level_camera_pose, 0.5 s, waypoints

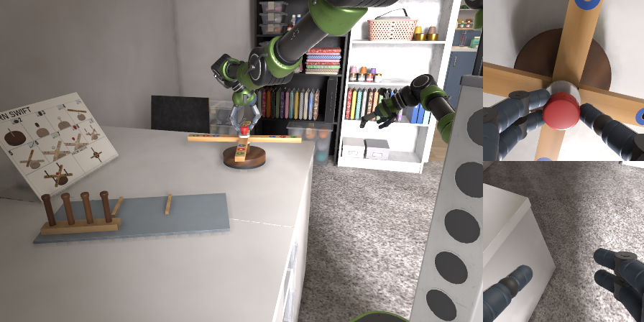R 499 365 1277, -17 71 69, 97 0 24, 59, tips 0 -39 145, 12 37 146, -12 37 146. L 7 368 1274, 0 100 0, 100 0 7, 28, tips 0 23 144, 12 -21 146, -12 -23 146. Base. Camera 511, 0 37 93, 100 1 0
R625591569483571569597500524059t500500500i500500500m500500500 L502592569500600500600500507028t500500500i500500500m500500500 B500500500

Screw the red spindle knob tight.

R625591569483571569597500524060 L501592569500600500546500589031t500502500i500499500m500499500
